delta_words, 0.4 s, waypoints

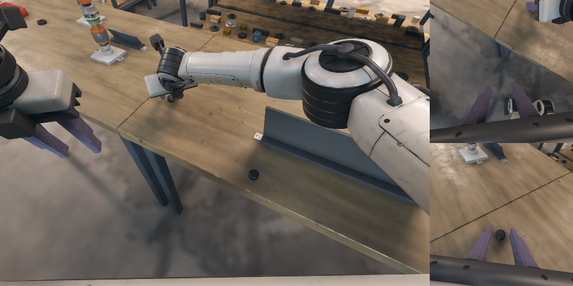R -144 449 527, -24 77 59, 93 0 38, 41. L -254 319 222, -4 98 17, 98 0 19, 48. Base. Camera 1302, 0 81 59, 100 0 0

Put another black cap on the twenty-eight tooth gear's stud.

R down 12 tipaway 0 L right 0 B500500500
